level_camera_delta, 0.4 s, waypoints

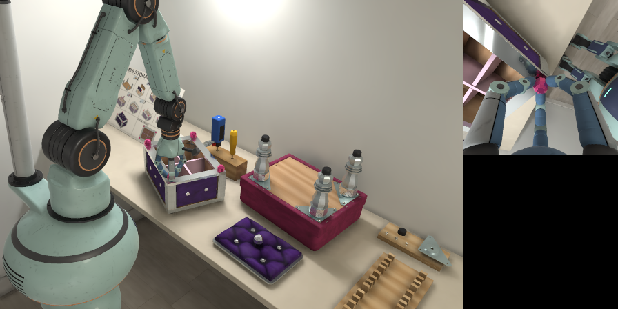R -158 747 1099, -1 100 -1, -76 -2 -65, 20, tips 0 -18 146, 17 8 146, -15 8 146. Base. Camera 903, 3 51 86, 100 -6 0

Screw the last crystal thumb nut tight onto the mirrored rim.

R500501500500500500485t500512494i485490492m512492493 B500500500
